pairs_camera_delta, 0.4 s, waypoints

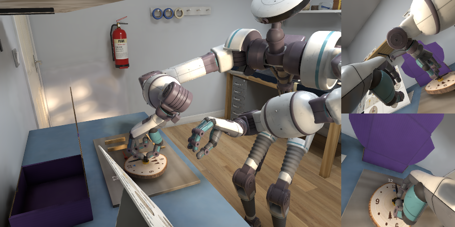R -92 160 934, 2 93 36, -100 0 4, 0, tips 23 43 133, 28 70 134, 9 56 78. L 88 118 855, -64 73 -24, 49 63 61, 31, tips 21 -32 153, 30 -83 155, 6 -84 154. Base. Camera 551, -2 -93 -37

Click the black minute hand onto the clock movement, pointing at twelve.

R: position x=+0 y=+11 z=+5 rotation rx=+0.2 ry=+0.0 rz=-0.1 thumb thumb_x=+0 thumb_y=+7 thumb_z=-3 index index_x=+0 index_y=-6 index_z=-2 middle middle_x=+0 middle_y=+0 middle_z=+0 | L: position x=+0 y=+0 z=+0 grip=+1 thumb thumb_x=+0 thumb_y=+0 thumb_z=+0 index index_x=+0 index_y=+0 index_z=+0 middle middle_x=+0 middle_y=+0 middle_z=+1 | base forward=+0 left=+0 turn_left=+0.0
